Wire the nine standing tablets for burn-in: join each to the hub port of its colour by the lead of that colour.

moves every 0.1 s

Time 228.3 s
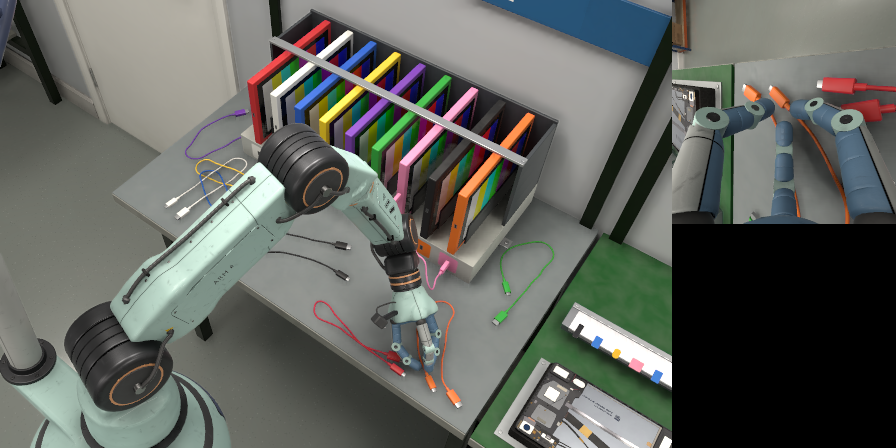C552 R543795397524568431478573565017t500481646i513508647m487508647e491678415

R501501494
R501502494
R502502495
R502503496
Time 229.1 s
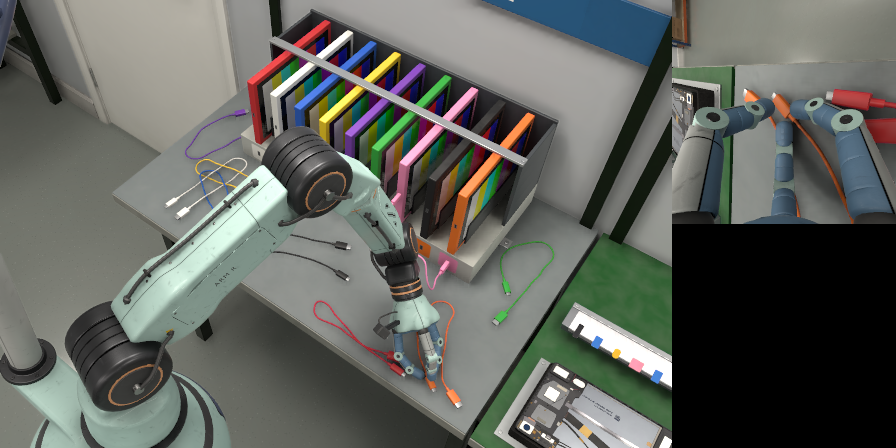C552 R544797394525568431477573564017t500481646i513508647m487508647e492679414

R500503500
R500503500
R500503500
R500504499
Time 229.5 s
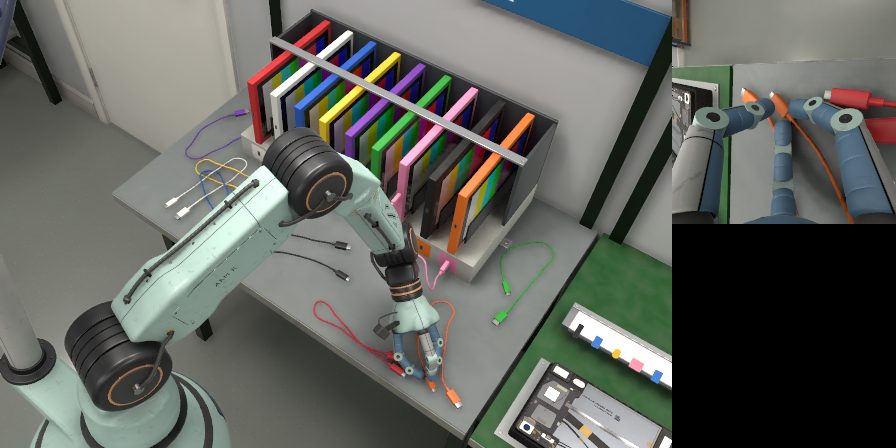C552 R544798394525568431477573564015t500481646i513506646m487506646e492680414

R500500500
hold
R500500499
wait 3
R500502500t500502500i499500500m502500500
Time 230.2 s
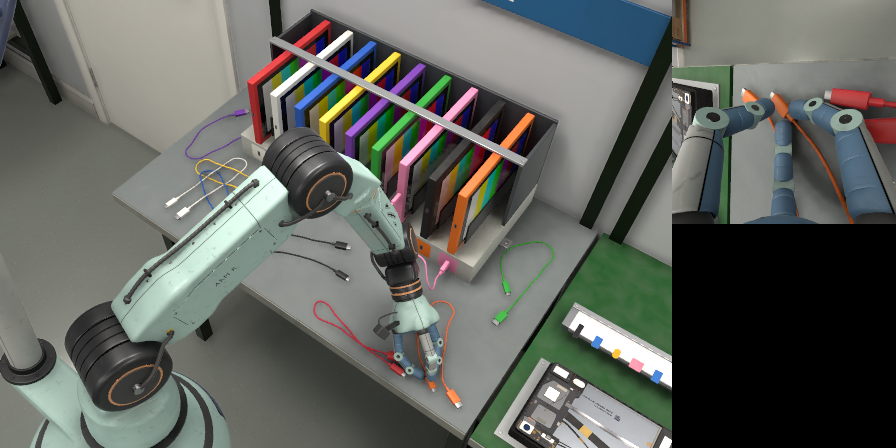C552 R544798394525568431477573564015t500481646i512507646m487507646e492679414

Rt500505500i496499500m504498500
R499503500
Rt500505500i496499501m504499500
R500502500t500505500i497500501m505499500
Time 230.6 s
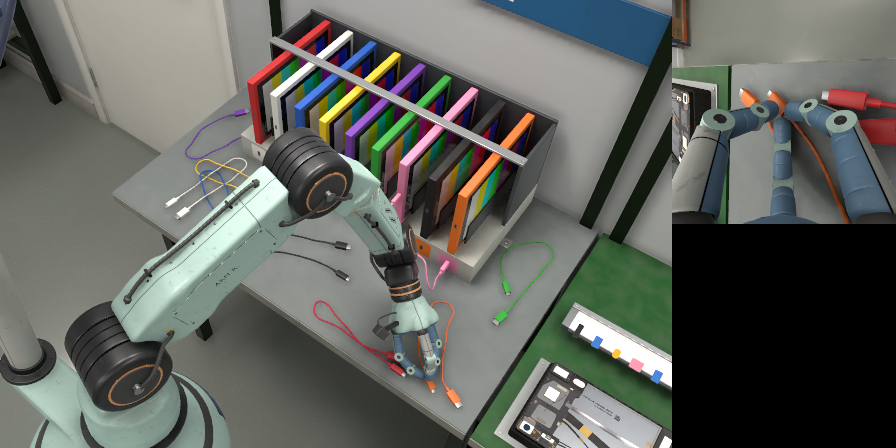C552 R544798394525568431477573564006t500486646i509504646m491503646e492680414

Rt500505500i496500501m505499500
Rt500505500i496499500m505499500
Rt500505500i495499500m505499500
Rt500506500i494499500m506499500
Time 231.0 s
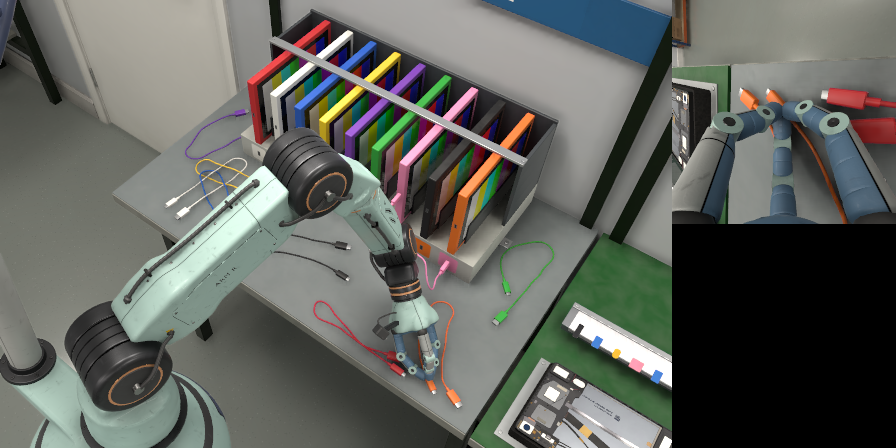C552 R544798394525568431477573564000t500490648i507502648m493502648e492680414

Rt500507499i493499499m507498499
Rt500508499i493498499
Rt500506497i494499497m506498497
Rt500510495i487495493m513495493
Rt500511494
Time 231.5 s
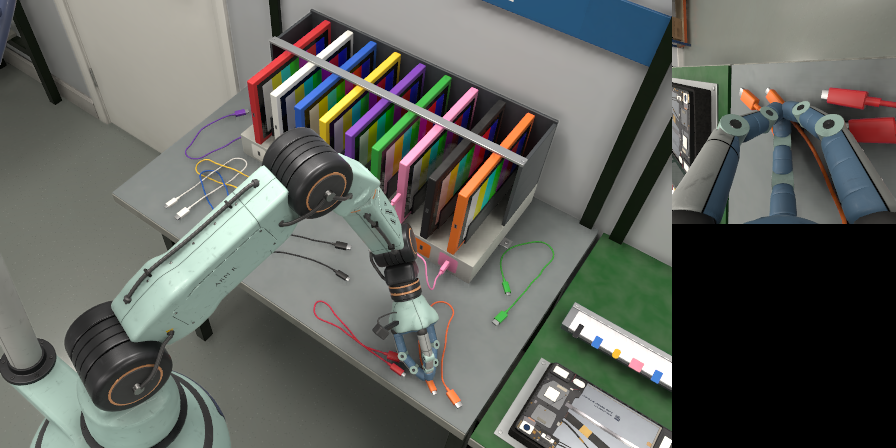C552 R544798394525568431477573564000t500492649i506501648m494501648e492680414

hold
hold
R500498500
R500493501500499500500m513494493
R497486505500496500500
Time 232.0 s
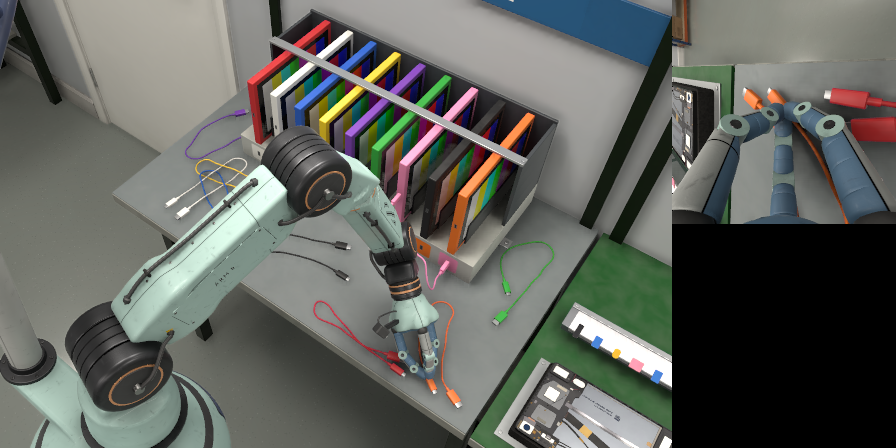C552 R544796395526568432476573564000t500493648i506503649m495502649e492679414

R494482511500493500500t500510495
R492485517500491500500
R491491522499489500500
R489499524499487500500
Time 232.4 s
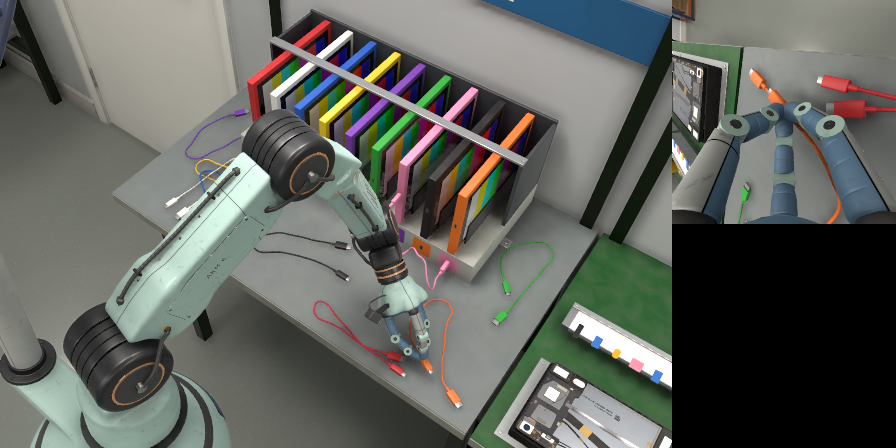C552 R540791403536568436467574559000t500493648i506503649m495503649e486673416

R489505523500487500500
R492511518500489500500
R494514513500492500500
R496512508
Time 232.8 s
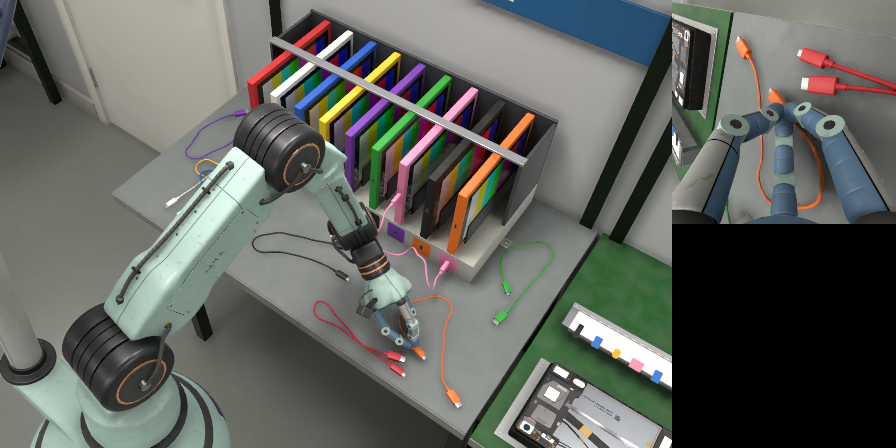C552 R537796410545568442459574554000t500493648i506503649m495503649e482674421

R499509502
R500506500
R500503500500499500500
R500501500
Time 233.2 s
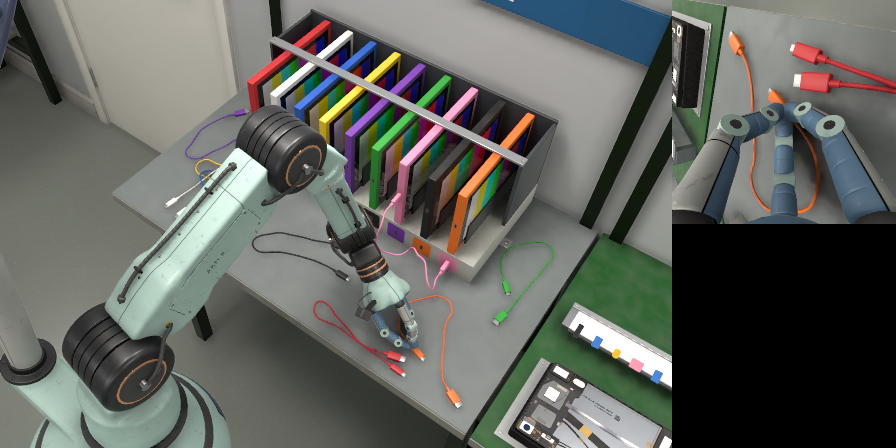C552 R537798410546568442458574553000t500493648i506503649m495503649e483676422

hold
hold
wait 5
Rt500506496i491495494m508495494
Rt500499498i499500497m500500497
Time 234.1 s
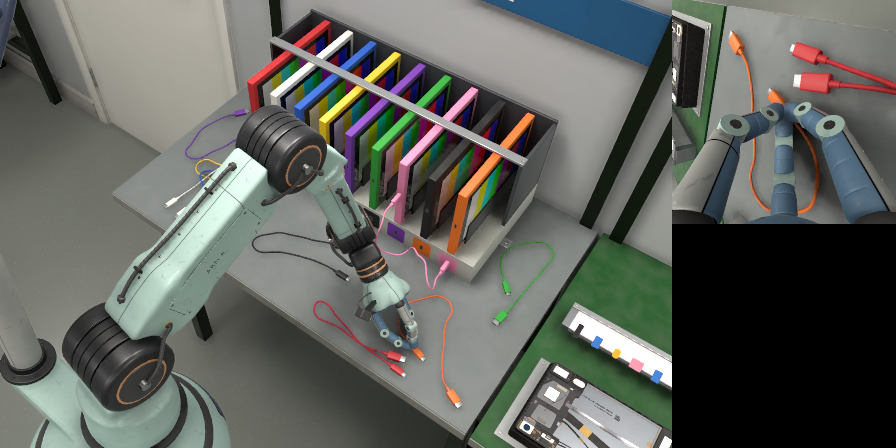C552 R537798410546568442458574553000t500493648i506503649m495503649e483676422

Rt500493498i505504497m494504497
Rt500493499i507504498m493504498
Ri507504499m493505499
Ri504502500m496502500
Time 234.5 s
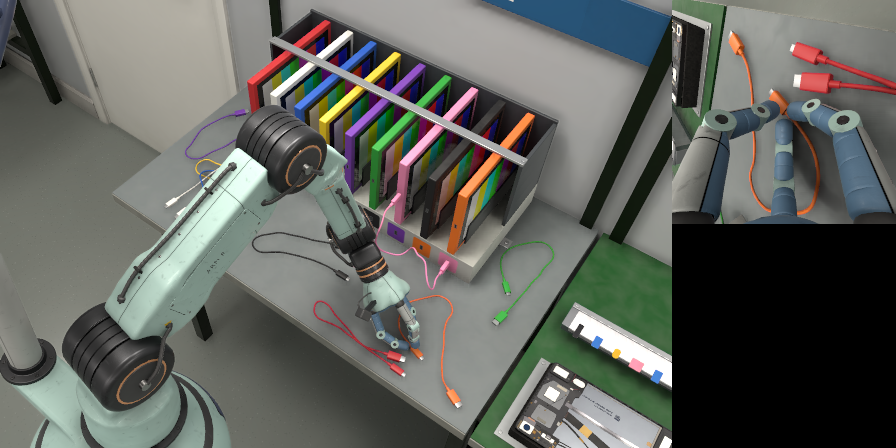C552 R537798410546568442458574553011t500486647i512506646m489507646e483676422

hold
Ri500501501m499500501
Rm500500501
R500499500
R500497500i500501501
R500494500
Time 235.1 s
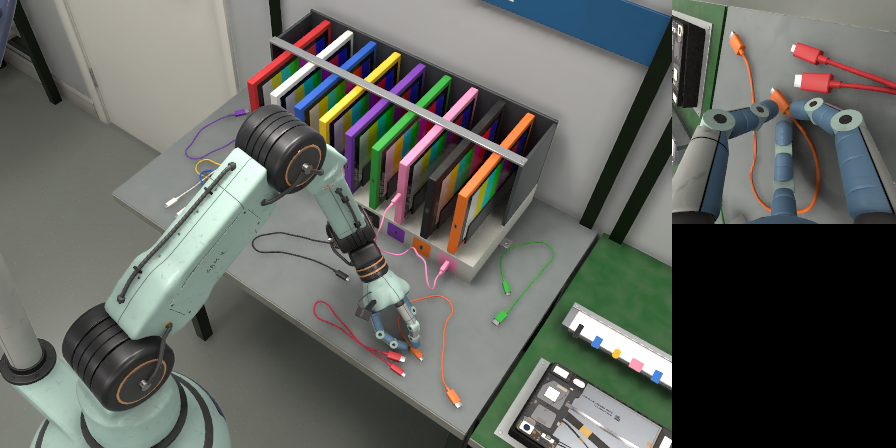C552 R537797410546568442458574553013t500485647i513508647m487507647e482675422

R500488500
R500484500
R500488500
R500495500
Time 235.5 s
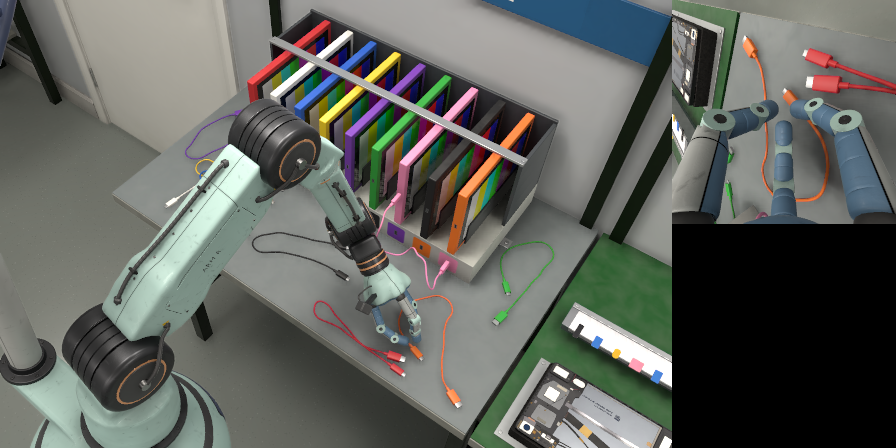C552 R537792410546568442458573553013t500485647i513508647m487507647e481671420

hold
hold
R502494495502501501500
R505487489503501501500
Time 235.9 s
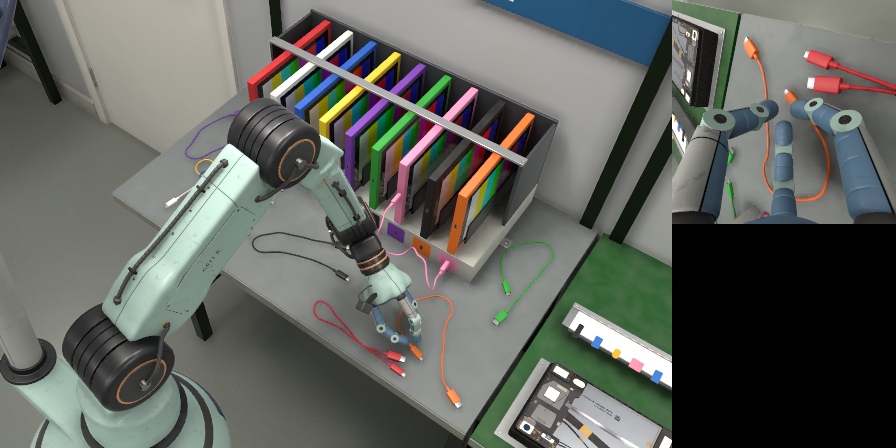C552 R537791410545569443458573554013t500485647i513508647m487507647e481670419

R510482481503502501500
R515481474503504501500
R522491470500507500500
R525504471497508499500
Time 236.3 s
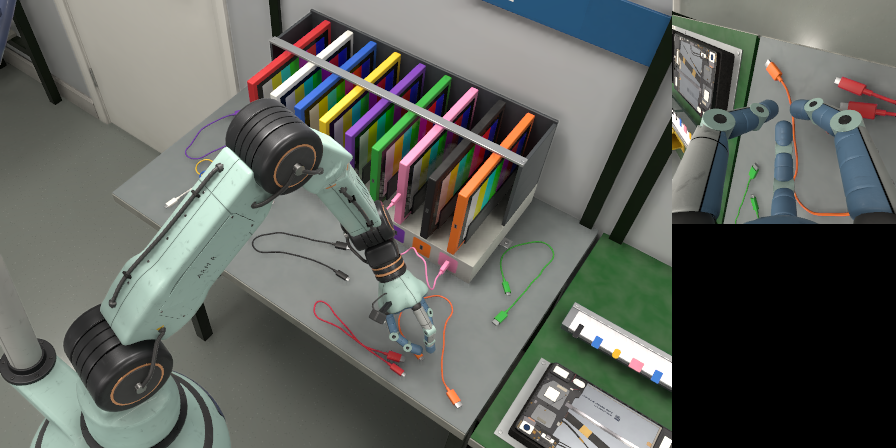C552 R543784399541571442461570559013t500485647i513508647m487507647e483664411

R521508477496507499500
R514508485497505499500
R507514491
R503521496
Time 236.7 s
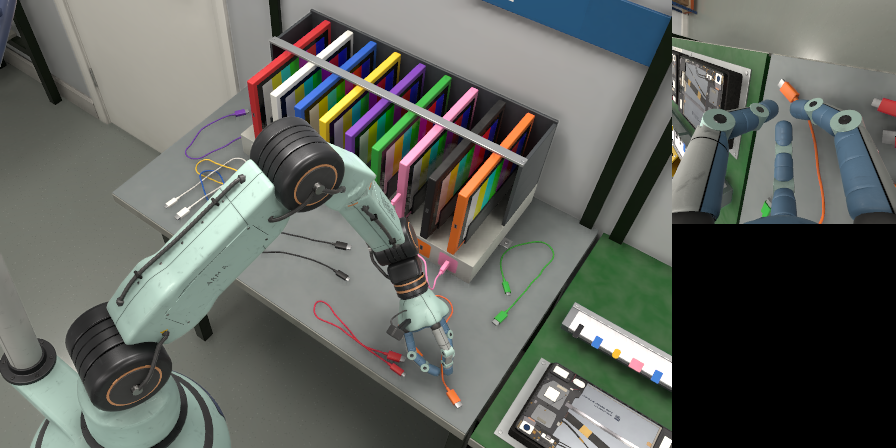C552 R550789392537568437466573559013t500485647i513508647m487507647e490671410

R501519499
R500514500
R500506500
R500502500
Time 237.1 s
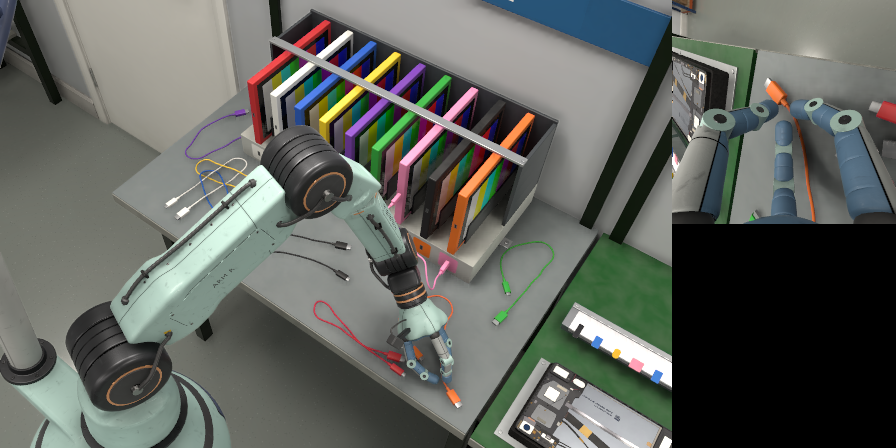C552 R550795391537568436466573559013t500485647i513508647m487507647e492676411

hold
hold
hold
R501500498
R502500496500501500500
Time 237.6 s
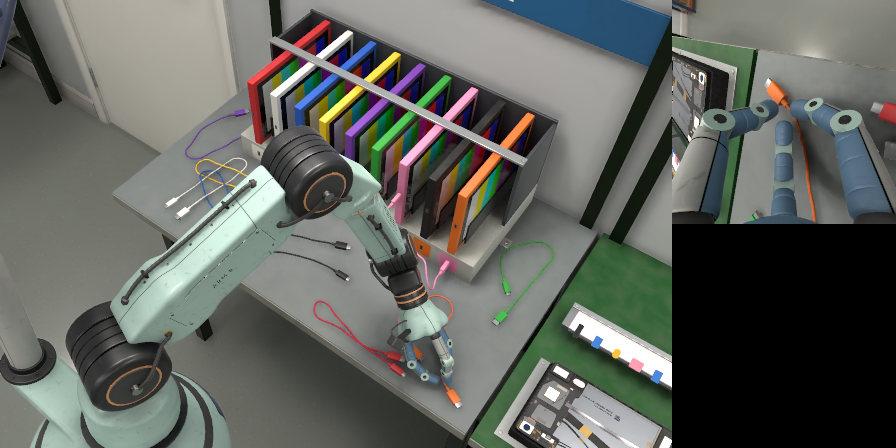C552 R551795391537568437466573559013t500485647i513508647m487507647e492676411

R503500495500502500500
R503501495
R503501495500501500500
R503501495
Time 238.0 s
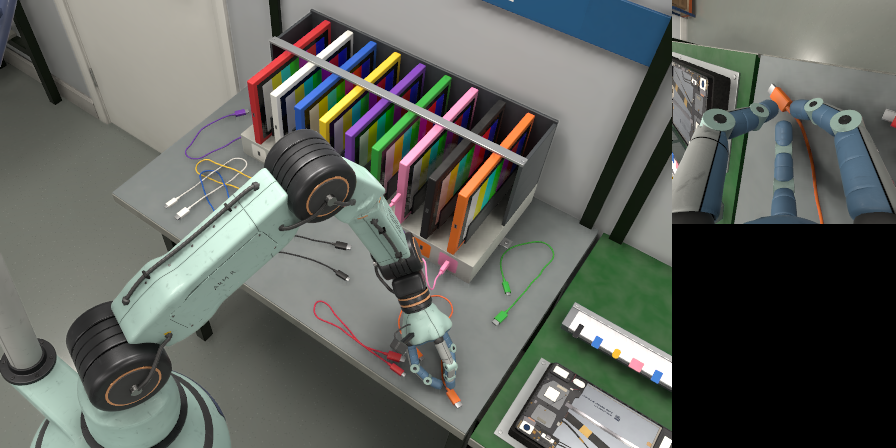C552 R552795389535568436468573560013t500485647i513508647m487507647e493676410

R503502495
R502503495
R502503496
R502503497
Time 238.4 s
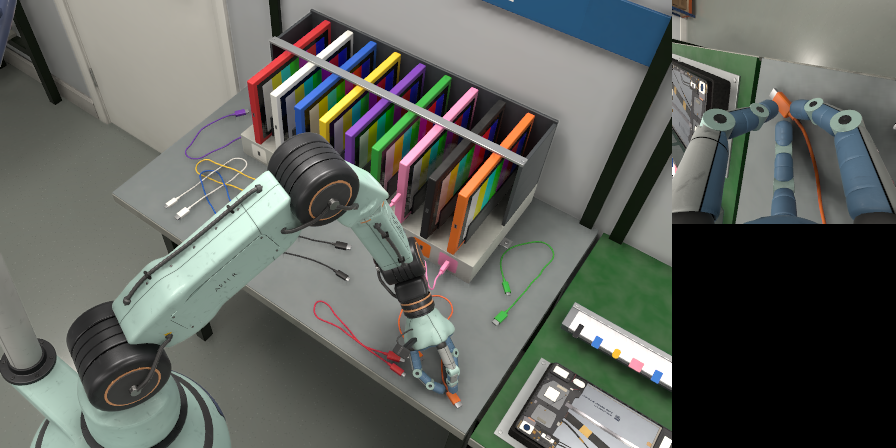C552 R553797387535568436467573560013t500485647i513508647m487507647e494677409

R501503498
R500503499
R500503500
R500503500
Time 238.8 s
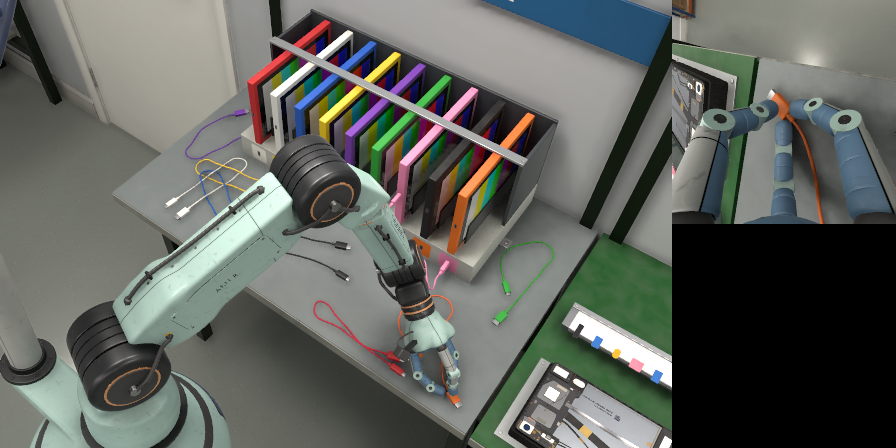C552 R553798386535568436468573560013t500485647i513507647m487507647e495678409

hold
R501503500i500501500
R501504499m500501500
R500500500
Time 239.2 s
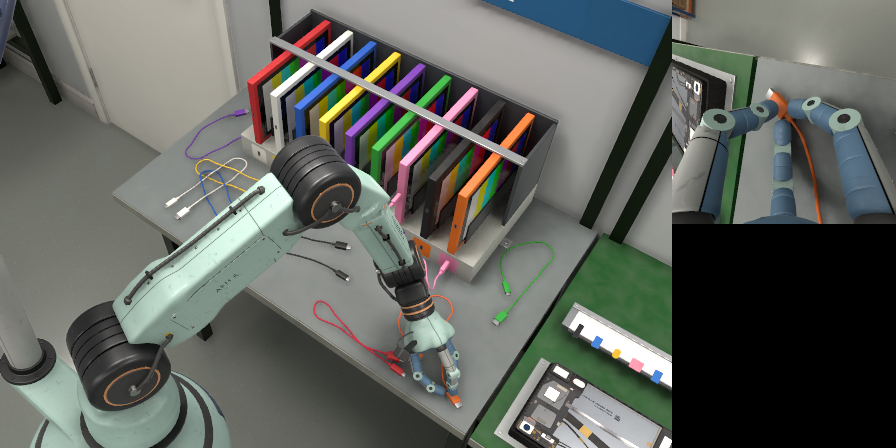C552 R553798387535568436468573560012t500485647i512505646m488505646e495679409

R500499499i500504500
Rm499503500
hold
hold
Ri501502501m500501501
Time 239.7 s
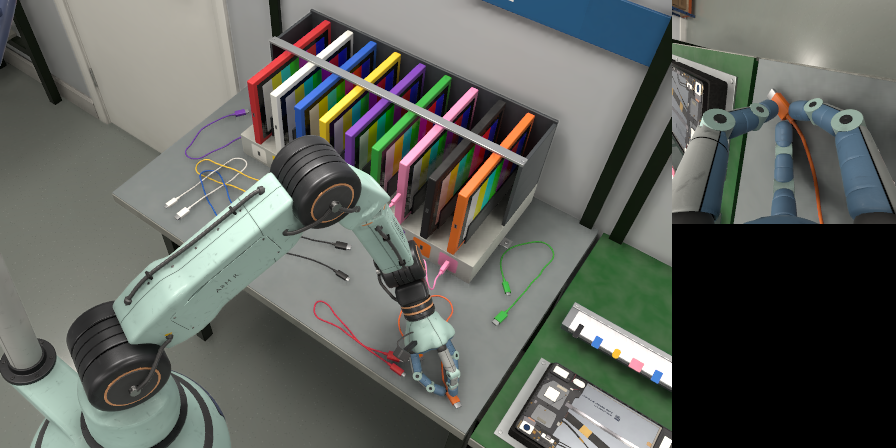C552 R553798386535568436468573560013t500485647i512507646m487507646e495678409

Rt500506500i498499501m503499501
R500501501500501501500
R500502502t500506499i497498500m504498500
R499502502t500506500i496498500m505498500
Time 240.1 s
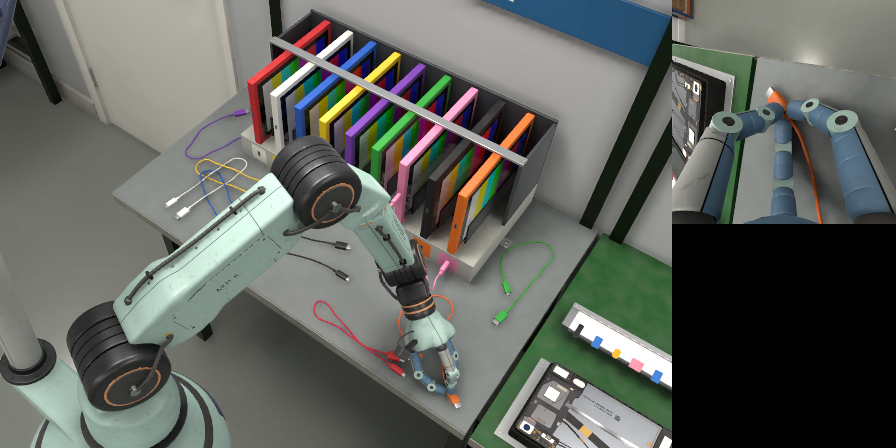C552 R553798387534568435467573560004t500491647i510505646m490504647e495679409

R499502501t500505500i495498500m505498500
Rt500505500m505498500
Rt500501499i495498500m501501499
R500502499i494498499m501501499
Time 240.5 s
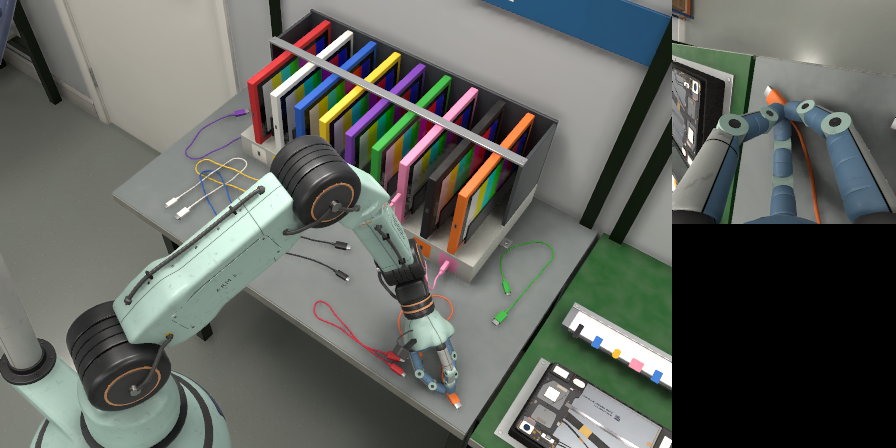C552 R553798387534568435467573560000t500493648i508503648m491503647e495679409

Rt500504498i496499498m505499498
Rt500509496i492497495m511496495
hold
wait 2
R500501499
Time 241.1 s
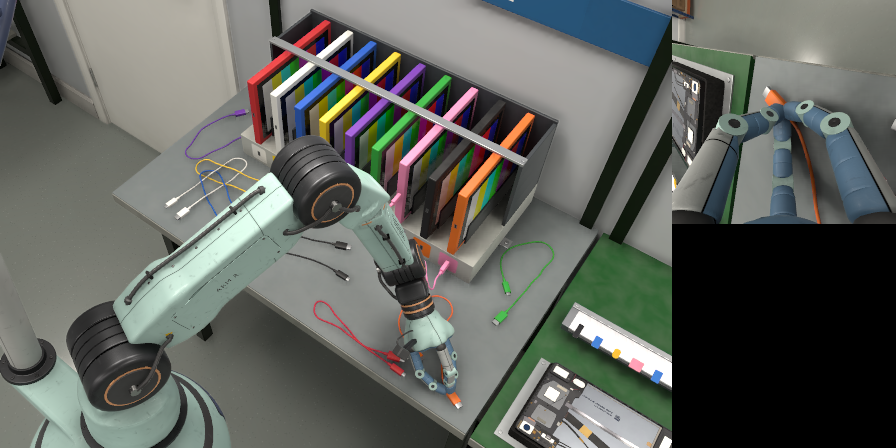C552 R553798387534568435467573560000t500494647i508503647m492503647e495679409

R500499499
R500496499
R500491500
R500486500
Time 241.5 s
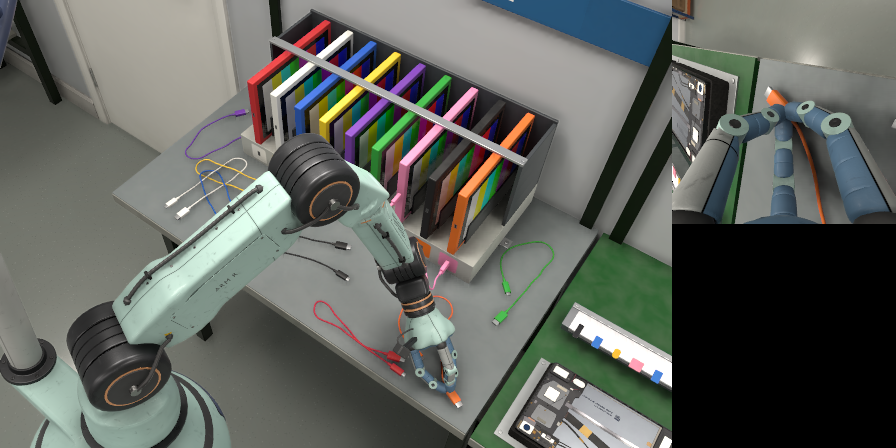C552 R553796387534568436467573560000t500495647i508504647m492504647e495677409

R500483500
R500482499
R500488500
hold
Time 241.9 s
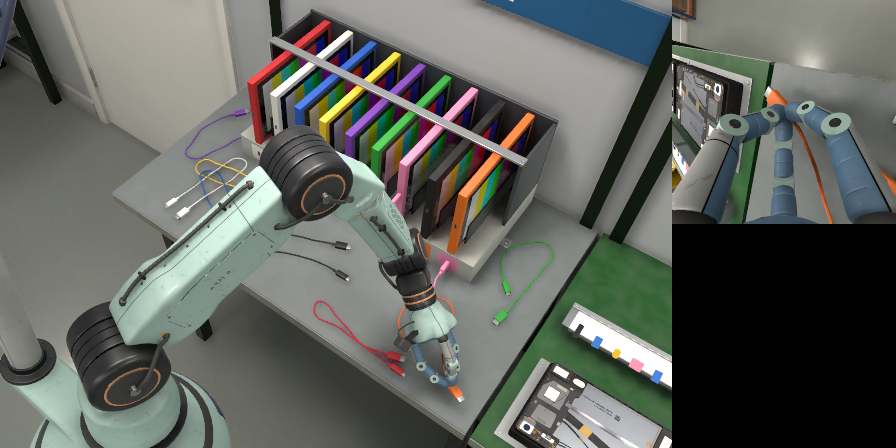C552 R553790387534568436467573560000t500495647i508504647m492504647e492672407

hold
hold
R500496500
R500493500
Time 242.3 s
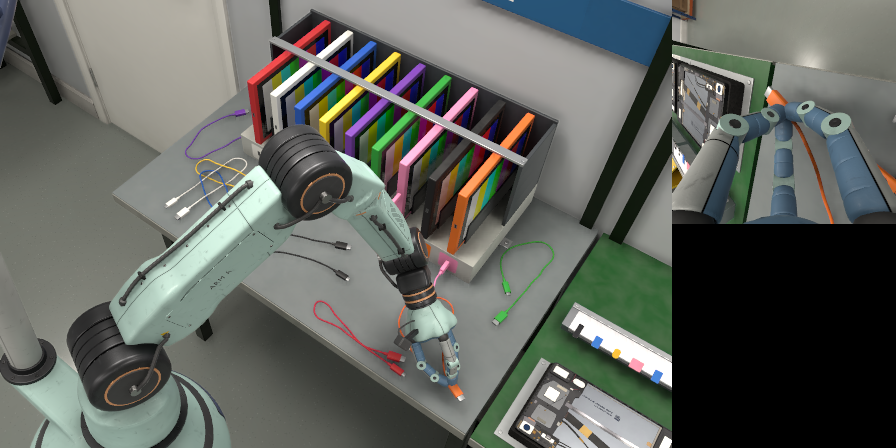C552 R553789387534568436467573560000t500495647i508504647m492504647e492672407

R499493500498497500500
R497495500495493501500
R495496501492489502500
R494495502490486503500
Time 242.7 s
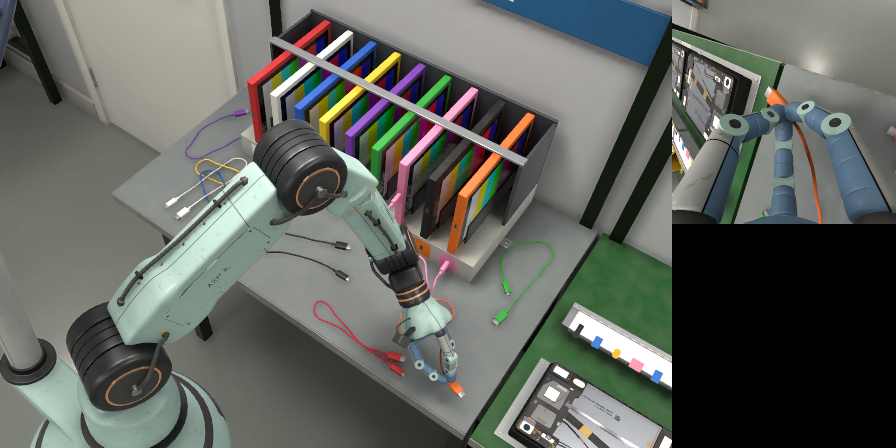C552 R552787387541563435459577549000t500495647i508504647m492504647e490670408

R493494502489485503500
R493494502489485503500
R493494503489485503500
R493495504489486503500
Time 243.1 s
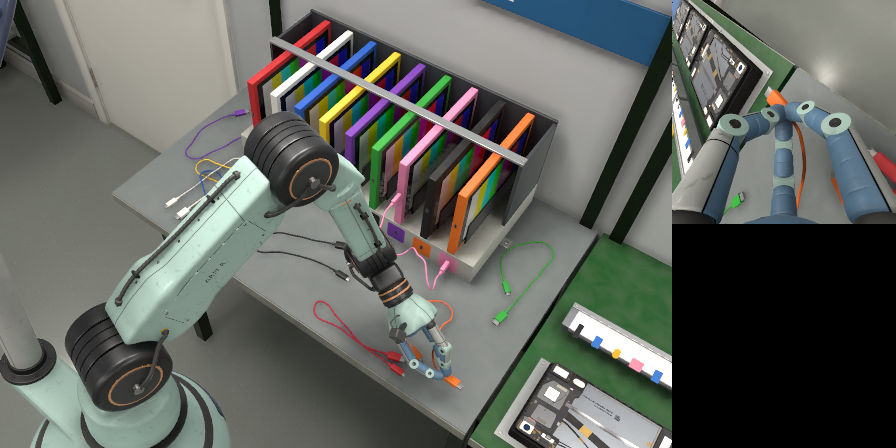C552 R549784388553555436447581525000t500495647i508504647m492504647e487669411

R493495505488487503500
R493496507488486503500
R493496508487487502500
R494497509487488501500
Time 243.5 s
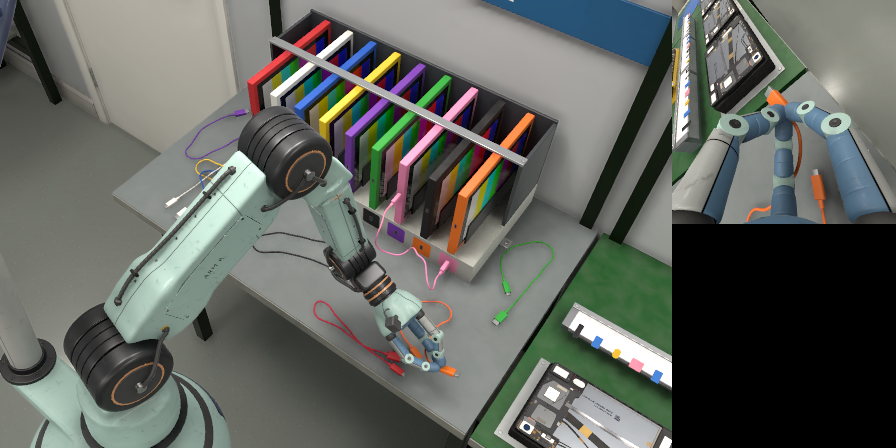C552 R546781391564545438441581499000t500495647i508504647m492504647e485670415

R494497511486488501500
R495496512485489501500
R494497513485490500500
R494498514485490499500
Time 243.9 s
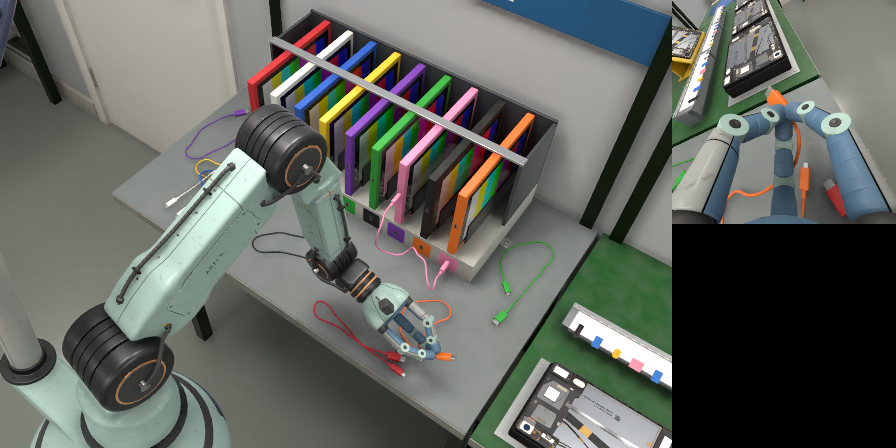C552 R544779397574533441443577472000t500495647i508504647m492504647e483674420

R494497515484491499500
R493497516484491499500
R492497516485490499500
R491498516485490499500
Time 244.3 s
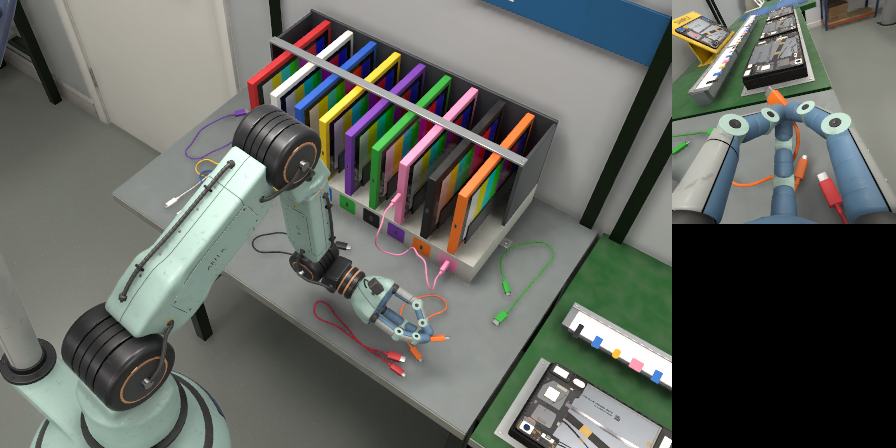C552 R541778404583518446450568446000t500495647i508504647m492504647e481680427

R491499515485490500500
R490499515485489501500
R489499514486488502500
R490500513487487503500
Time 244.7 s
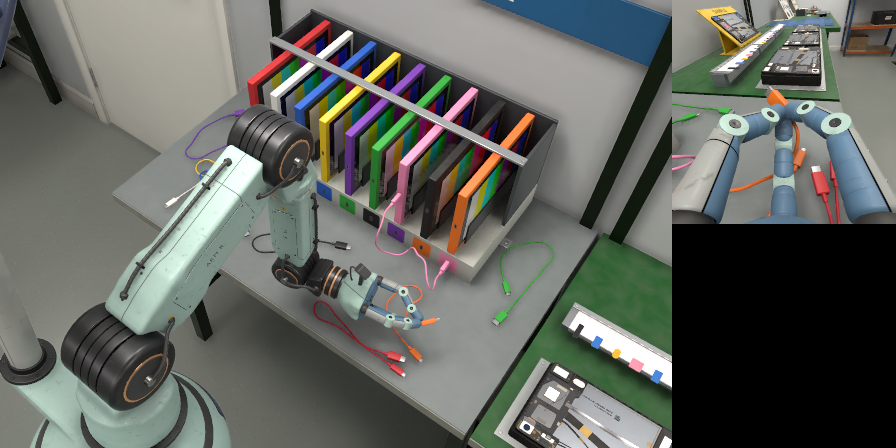C552 R537777411590510458460553425000t500495647i508504647m492504647e478684432

R489501512487487504500
R488502511488487504500
R488502511488487504500
R488502511488487504500
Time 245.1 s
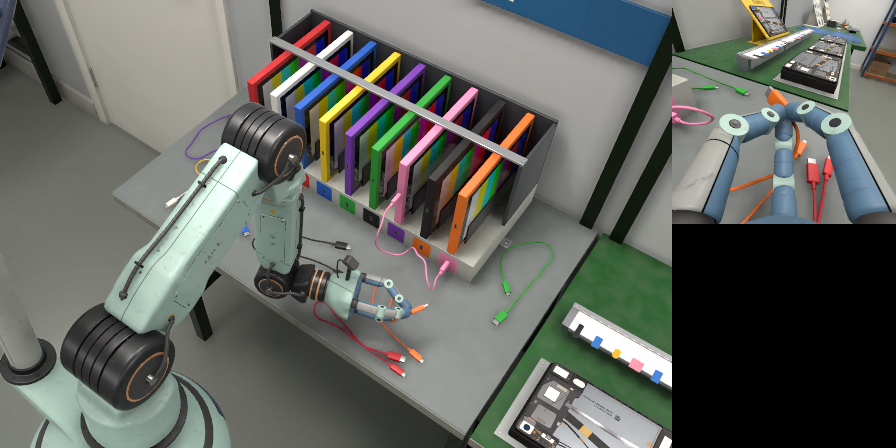C552 R532778416597509475474535410000t500495647i508504647m492504647e475685434

R487502510488487504500
R487502509488487504500
R486502511488486503500
R486503512489486503500
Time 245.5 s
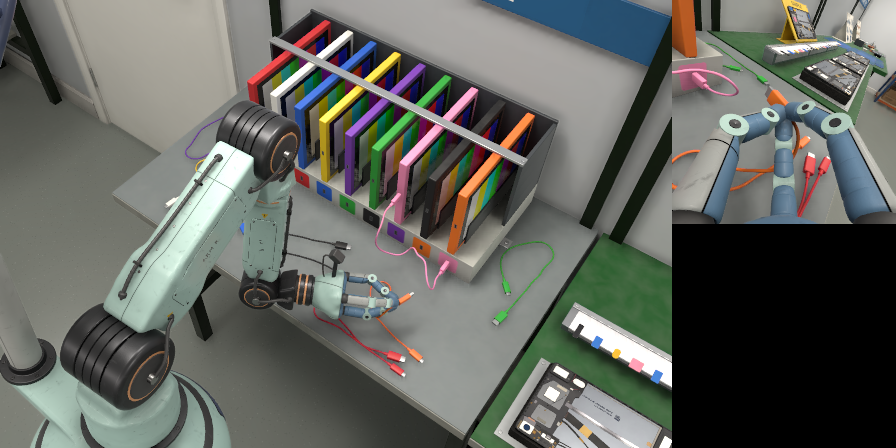C552 R526779422599512494492517402000t500495647i508504647m492504647e473685436

R486504513488487503500
R487505515488487503500
R488508519489486502500
R490510522489486502500
